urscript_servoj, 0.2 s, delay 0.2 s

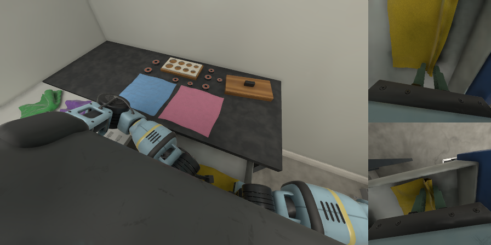R joints 92 39 -111 134 -132 80 12, 262 -145 681, -1 0 -100, -100 -1 1, 20. L joints 88 23 -105 126 50 -86 18, 260 54 682, -1 -2 -100, -100 0 1, 20. Torso joints 370. Base. Head 23 57. Camera 191 27 1258, 50 21 -84, 39 -92 0
servoj([1.6018, 0.6837, -1.9352, 2.3357, -2.3089, 1.3946, 0.2079]) # right
rq_move(209) # right
servoj([1.5296, 0.3998, -1.8329, 2.1976, 0.8783, -1.5002, 0.3180]) # left
rq_move(208) # left
set_torso([0.370])
set_base([0.000, 0.000, 0.0000])
set_head([0.3998, 0.9988])

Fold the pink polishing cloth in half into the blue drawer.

servoj([1.5986, 0.6848, -1.9335, 2.3850, -2.3165, 1.4293, 0.2435]) # right
rq_move(207) # right
servoj([1.5266, 0.3937, -1.8315, 2.2432, 0.8755, -1.5341, 0.3572]) # left
